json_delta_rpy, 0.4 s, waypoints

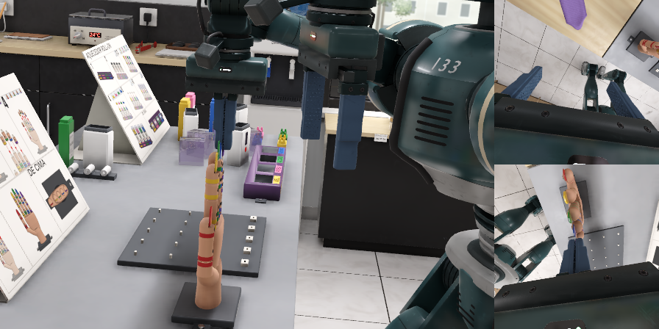R 427 11 250, -1 -1 -100, 96 -27 -1, 1. L 379 340 332, 0 0 -100, 0 -100 0, 110. Base. Camera 619 1072 512, -20 -94 -27, -98 19 7

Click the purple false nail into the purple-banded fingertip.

{"right": {"position": {"x": 2.3, "y": -0.7, "z": -12.4}, "grip": 0.00}, "left": {"position": {"x": 0.0, "y": 0.1, "z": -0.1}}, "base": {"forward": -0.2, "left": 0.1, "turn_left": 0.0}}
